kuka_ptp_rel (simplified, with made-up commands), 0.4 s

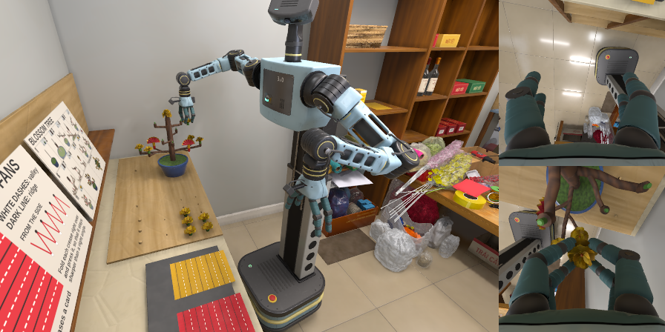R joints 64 107 -81 101 95 -73 77, 312 -560 298, 0 1 -100, 13 -99 -1, 15, tips 20 -15 130, 19 16 130, -19 17 131, -19 -17 130. L joints -38 43 40 139 59 -110 102, 259 397 286, 0 0 -100, 0 -100 0, 112, tips 19 66 131, 19 -66 131, -19 -66 131, -19 66 131. Torso joints 849. Base. Camera 692 820 751, -44 -77 -47, -87 49 2

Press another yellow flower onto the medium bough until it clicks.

R: PTP_REL {A1 0.54, A2 -16.69, A3 3.96, A4 -28.45, A5 -1.44, A6 -4.73, A7 -12.12}
R: GRIP(0.0)
L: PTP_REL {A1 -0.06, A2 -0.07, A3 0.08, A4 -0.01, A5 0.00, A6 0.02, A7 -0.10}
